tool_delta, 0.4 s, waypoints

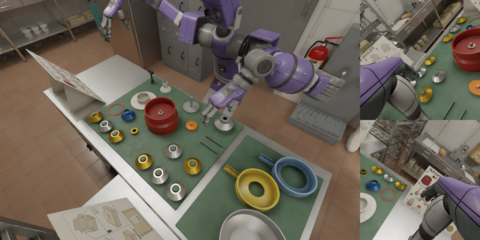R -326 381 914, 0 100 0, -66 0 -75, 96, tips 15 -12 123, 21 106 124, 4 106 125, -13 107 122. L 122 491 434, -1 100 0, 92 1 40, 96, tips 15 12 123, 21 -106 124, 4 -106 125, -13 -107 122. Base. Camera 1585, -3 77 64, 100 4 0

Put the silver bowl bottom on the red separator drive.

R456509540497516499500 L500500500 B500500500
